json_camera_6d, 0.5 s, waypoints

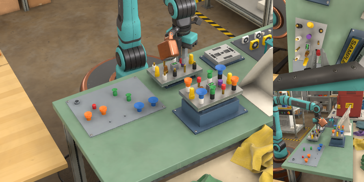R 173 -122 1750, 5 80 60, 80 33 -50, 14. Camera 1068, -6 -80 -60
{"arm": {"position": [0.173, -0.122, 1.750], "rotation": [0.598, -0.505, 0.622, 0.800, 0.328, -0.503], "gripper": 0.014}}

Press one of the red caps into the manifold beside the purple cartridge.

{"arm": {"position": [0.189, -0.120, 1.767], "rotation": [0.598, -0.511, 0.618, 0.800, 0.326, -0.505], "gripper": 0.007}}
